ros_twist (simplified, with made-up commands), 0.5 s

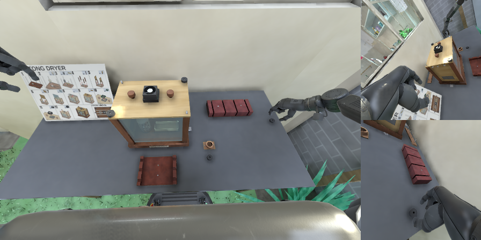R 465 -530 49, 0 0 -100, 71 71 0, 24, tips 15 20 124, 15 74 125, 6 44 74, -10 40 66, -21 39 59. L 387 423 374, 12 -17 -98, -56 81 -20, 24, tips 16 -20 124, 15 -74 126, 7 -43 74, -10 -40 66, -21 -39 60. Base. Head -2 54. Camera 88 -3 616, 55 -2 -84, -3 -100 0

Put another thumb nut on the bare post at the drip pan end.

right_twist: {linear: {x: 0.000, y: -0.001, z: -0.056}, angular: {x: 0.00, y: 0.00, z: 0.02}}
right_gripper: {position: 0.024}
right_thumb: {thumb_x: 0.000, thumb_y: 0.000, thumb_z: 0.000}
right_index: {index_x: 0.000, index_y: 0.000, index_z: 0.000}
right_middle: {middle_x: 0.000, middle_y: 0.000, middle_z: 0.000}
right_ring: {ring_x: 0.000, ring_y: 0.000, ring_z: 0.000}
right_little: {little_x: 0.000, little_y: 0.000, little_z: 0.000}
left_twist: {linear: {x: 0.000, y: 0.000, z: 0.000}, angular: {x: 0.00, y: 0.00, z: 0.00}}
left_gripper: {position: 0.024}
left_thumb: {thumb_x: 0.000, thumb_y: 0.000, thumb_z: 0.000}
left_index: {index_x: 0.000, index_y: 0.000, index_z: 0.000}
left_middle: {middle_x: 0.000, middle_y: 0.000, middle_z: 0.000}
left_ring: {ring_x: 0.000, ring_y: 0.000, ring_z: 0.000}
left_little: {little_x: 0.000, little_y: 0.000, little_z: 0.000}
cmd_vel: {linear: {x: 0.000, y: 0.000}, angular: {z: 0.000}}
head: {pan: 0.00, tilt: 0.00}
